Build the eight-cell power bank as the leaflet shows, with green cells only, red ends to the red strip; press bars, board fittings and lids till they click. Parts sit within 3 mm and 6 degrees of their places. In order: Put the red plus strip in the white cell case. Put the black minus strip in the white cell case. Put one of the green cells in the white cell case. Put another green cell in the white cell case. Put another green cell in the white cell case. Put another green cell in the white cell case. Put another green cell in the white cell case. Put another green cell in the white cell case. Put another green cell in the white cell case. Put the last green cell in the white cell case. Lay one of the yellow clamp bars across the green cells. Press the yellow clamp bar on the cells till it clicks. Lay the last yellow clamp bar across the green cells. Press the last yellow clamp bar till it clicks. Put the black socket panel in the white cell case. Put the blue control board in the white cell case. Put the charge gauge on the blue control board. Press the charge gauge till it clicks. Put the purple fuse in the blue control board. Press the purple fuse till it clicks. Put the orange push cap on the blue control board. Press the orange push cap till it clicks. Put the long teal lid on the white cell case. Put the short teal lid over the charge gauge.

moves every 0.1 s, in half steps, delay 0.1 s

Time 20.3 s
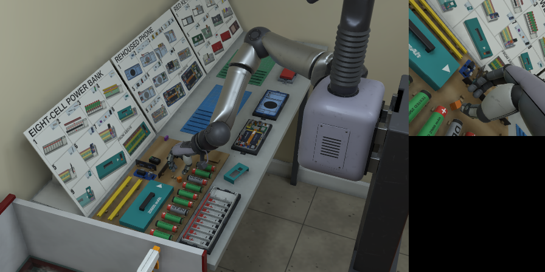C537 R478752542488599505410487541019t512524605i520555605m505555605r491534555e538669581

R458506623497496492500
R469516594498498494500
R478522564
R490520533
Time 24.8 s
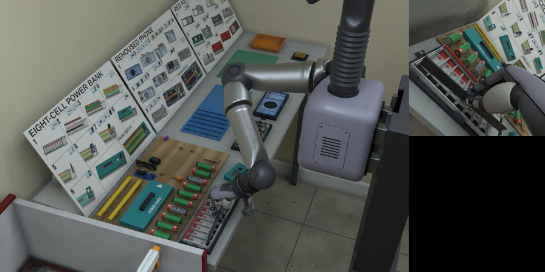C537 R508753494493600503409492540000t512536604i520544606m505545605r491536547e522681552

R502506496
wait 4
R500504500
hold
hold
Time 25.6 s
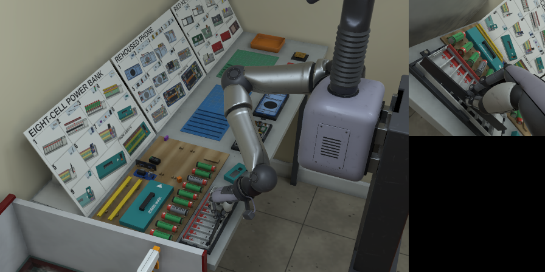C537 R508754493493600503409492540000t512536604i520544606m505545605r491536547e521683551

hold
R500502500498504504500
R498502501496510505500t509541470i493476486r500501500
R498504501496514508500
R498506501496514508500
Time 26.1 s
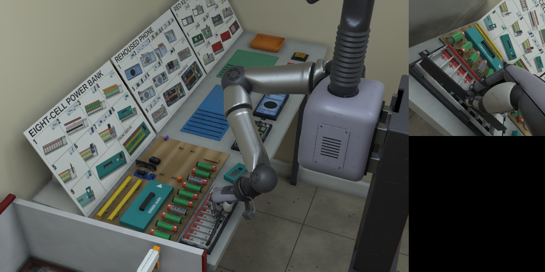C537 R508754493492600503409491541000t512536604i520544606m505545605r491536547e522683550

R500510500496510505500
R500514500
R503514498
R506512495
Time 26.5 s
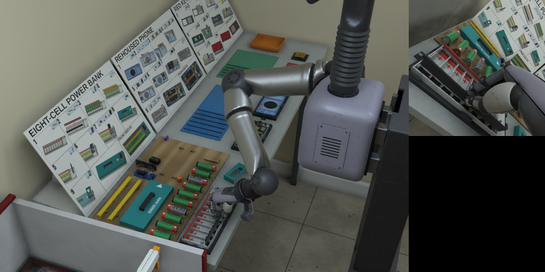C537 R508755493489599501412489547000t512536604i520544606m505545605r491536547e522685550

R505510496
R503512498
R502512499500500500500
hold
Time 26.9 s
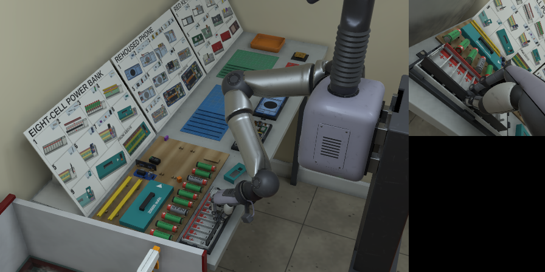C537 R508756493488599501413489547000t512536604i520544606m505545605r491536547e522686549

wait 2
R500504500
R500498500
R500490500
R502486499
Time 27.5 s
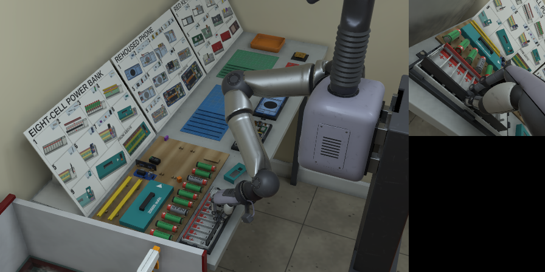C537 R508756493488599501413489547000t512536604i520544606m505545605r491536547e522686549

R502486499
hold
hold
hold
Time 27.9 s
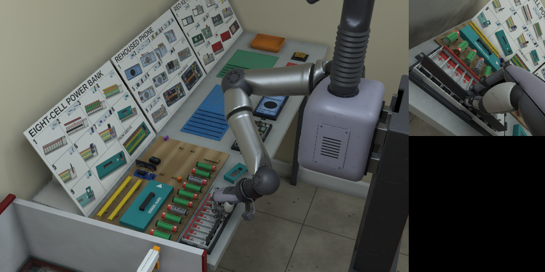C537 R509754493488599501413489547000t512536604i520544606m505545605r491536547e522685549

hold
R498502501501498502500
R497506502502496503500
R497512502
R498518501501496502500
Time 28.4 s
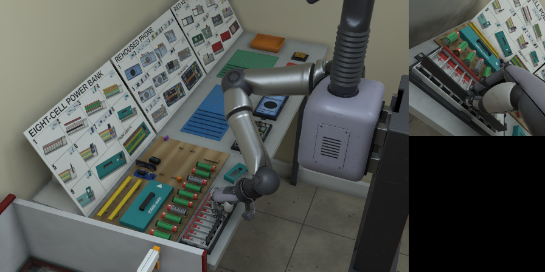C537 R508754493488599502412488546000t512536604i520544606m505545605r491536547e521685549

R503516498
R506512495
R506512495
R503512498
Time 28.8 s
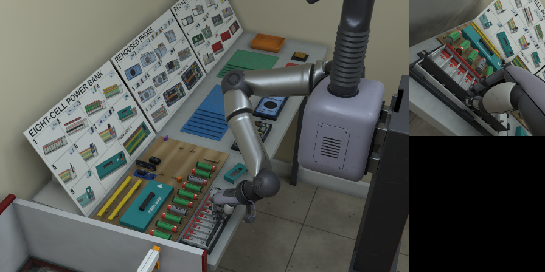C537 R508756493487599502412488545000t512536604i520544606m505545605r491536547e521685549

hold
R500512500
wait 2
R500504500
R500498500
R500490500
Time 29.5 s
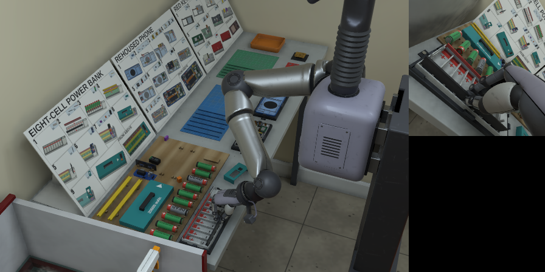C537 R509756493487599502412487545000t512536604i520544606m505545605r491536547e521686548

R500486500
R500486500
hold
hold
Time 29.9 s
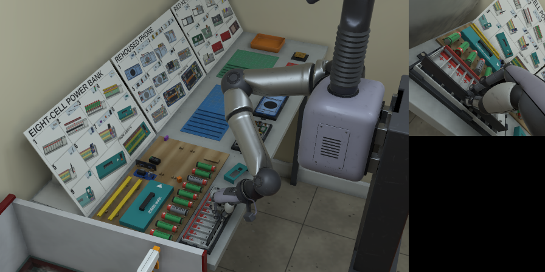C537 R509755493487599502412488545000t512536604i520544606m505545605r491536547e521684549

hold
Rt510541471
hold
hold
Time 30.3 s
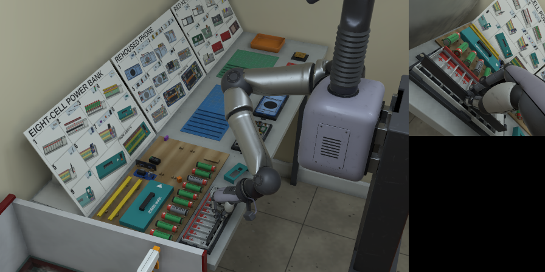C537 R509754493487599502412488545000t513536604i520544606m505545605r491536547e521684549

hold
R498506501
R497512502
R498518501
R502516499
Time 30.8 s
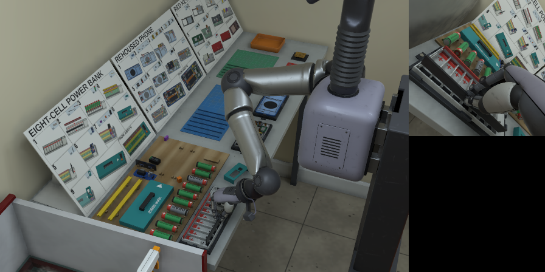C537 R508755493487599502412488545000t513536604i520544606m505545605r491536547e521684549

R506512495498500501500
R505512496
R503512498
R502512499
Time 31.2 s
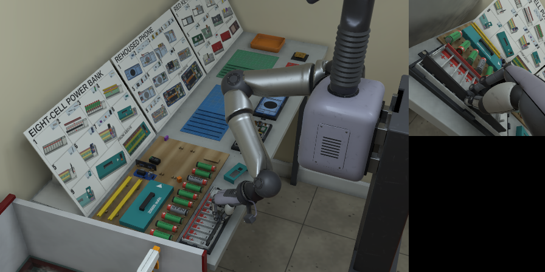C537 R509757492487599501412488545000t513536604i520544606m505545605r491536547e521685548

R500508500
hold
hold
R500498500
R500490500e502500506
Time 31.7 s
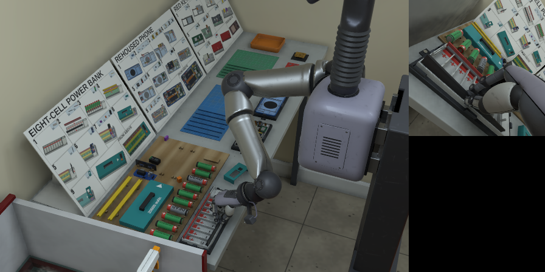C537 R509757493486599501412488545000t513536604i520544606m505545605r491536547e521686548

R500482500
R500480500
R500486500
hold
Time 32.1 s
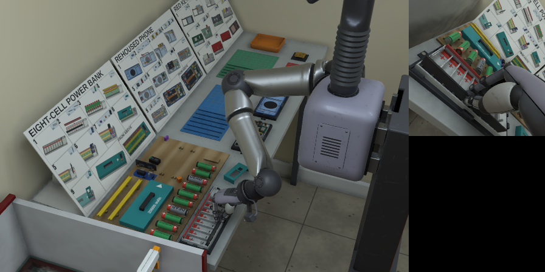C537 R509755493487599501412488545000t513536604i520544606m505545605r491536547e522685549

hold
hold
hold
R497502500502498499500
R496504501
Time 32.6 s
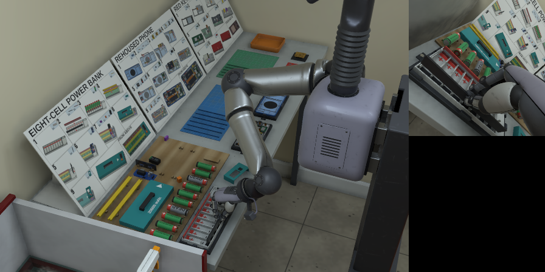C537 R509754493487599501412488545000t513536604i520544606m505545605r491536547e522685549

R494512502
R498518501
R502516499
R508512497
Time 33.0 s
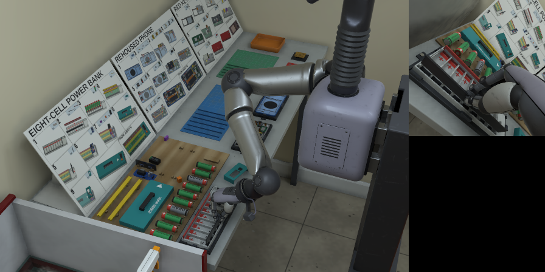C537 R508755493487599502411488544000t513536604i520544606m505545605r491536547e522685549

R506512498
R503512498
R500512500t508541471i493475485
hold
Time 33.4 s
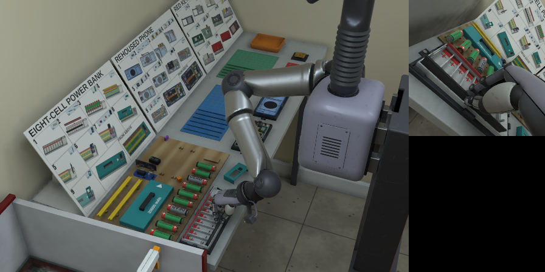C537 R509757493487599502411488544000t513536604i520544606m505545605r491536547e522686549

R500504500
hold
hold
Rt504523489i496487494m499489494
Rt501500500i500499500m500499500
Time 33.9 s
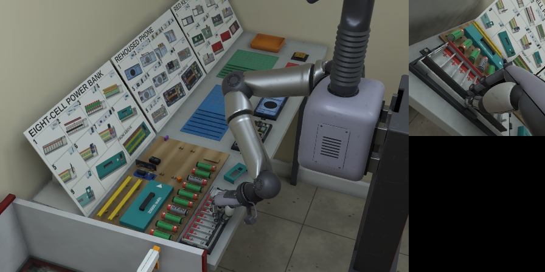C537 R509758493487599501411488544000t512535604i520544606m505545605r491536547e522686549

Rt500498500i501501500m500501500
Rt501498500i504502500m500503500
Rt500498499i501504499m500504499
Rt500494499i501511500m500508499r500499502
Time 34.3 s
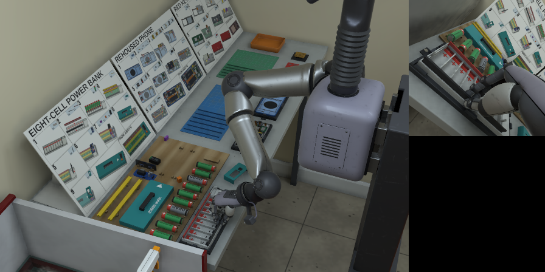C537 R509758493487599501411488544002t512532605i519546606m505547605r491536547e522686549

Ri501507499m500506500r500498505
Ri501504500m500503501r500498506
Rr500499505
Ri500499500r500499504
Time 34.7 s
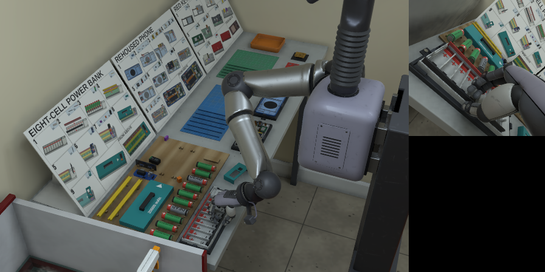C537 R509758493487599501411488544014t512527604i520553605m505553605r491534552e522686549

R500496500
R500488500
R500478500
R502470499
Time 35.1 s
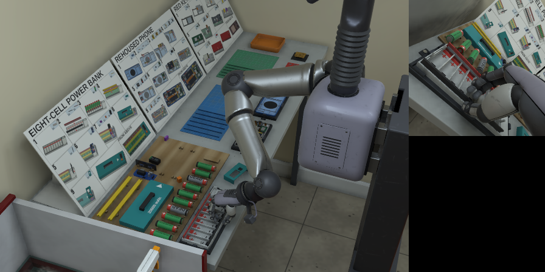C537 R509757493487599502411488544014t512526604i520552605m505553606r491534555e522686549

R502472499
R500482500
hold
hold
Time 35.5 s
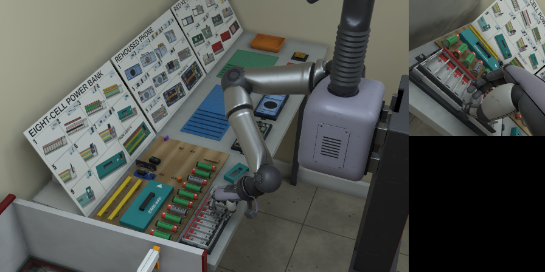C537 R509752493487599501411488544014t512526604i520552605m505553606r491534555e521683550

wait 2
Rt500499501i500502501m500499499
Rt500492502i499511502m500494495
Rt500479502i497524502m499484480
Rt500469500i494531499m500484466
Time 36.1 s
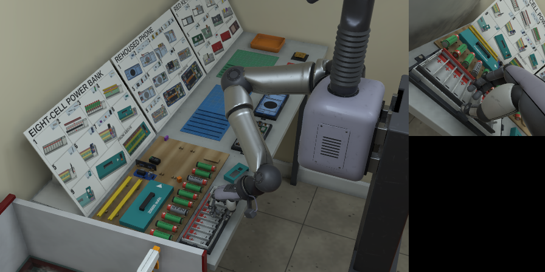C537 R509752493487599501411488544019t512522605i520558607m505549602r491534555e521683550

Rt501471497i495526496m500492465
Ri495514496
Rm501501490
Rt500497499
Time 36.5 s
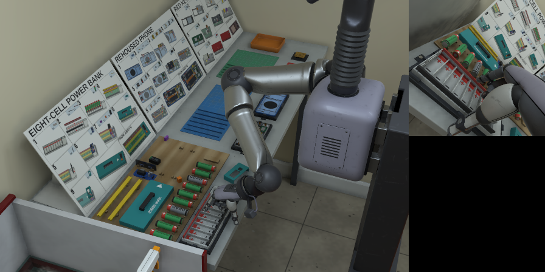C537 R509752493487599501411488544057t513491604i514585605m505537565r491534555e521683550

Rm500500498
Ri500504499
hold
hold
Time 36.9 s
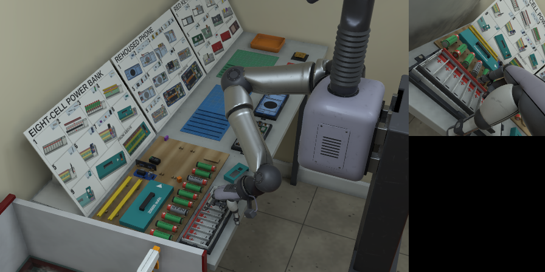C537 R509752493487599501411488544060t513490603i513587605m505537562r491534555e521683550

hold
R499500498
R490494497
R478488494t500507501i500496501
R449486489500498497500
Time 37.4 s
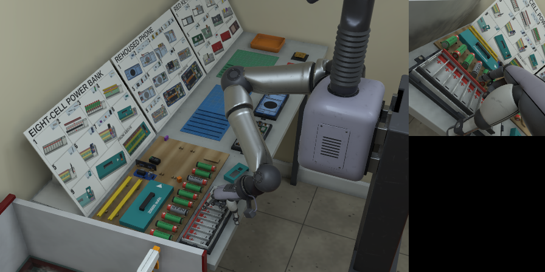C537 R508752492487599501411488544061t513490603i513589604m505537562r491534555e521683550

R421488482500496493500i500494501
R395494477499496488500t500506501i500493501e496484495
R377498473499494488500t500501500i500497500e496494488
R368500472499494488500
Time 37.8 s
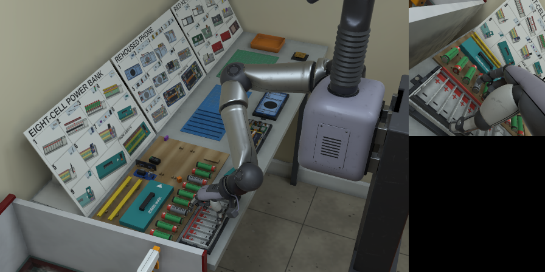C537 R496750490491600501410492543048t513498604i513581605m505537562r491534555e521680549

R365502472499494488500
R377510473497496490500
R395520477498496491500
R428528484498498494500
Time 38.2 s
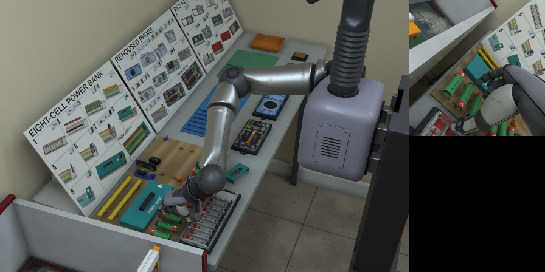C537 R476751485498600501409498541049t513497604i513581605m505537562r491534555e520680544

R456534491
hold
R493516498
hold
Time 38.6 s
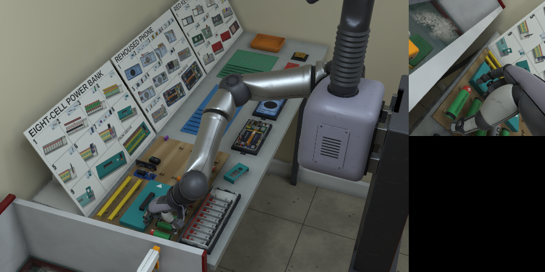C537 R469755484500600500408500540050t513497604i513581605m505537562r491534555e519683539

R500504500
hold
hold
R500512500
R500522500
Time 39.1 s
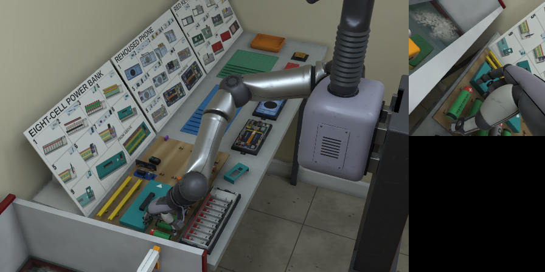C537 R468755484500600500408500540050t513497604i513581605m505537562r491534555e519683539

R500528500
R500526500
R502520499
hold
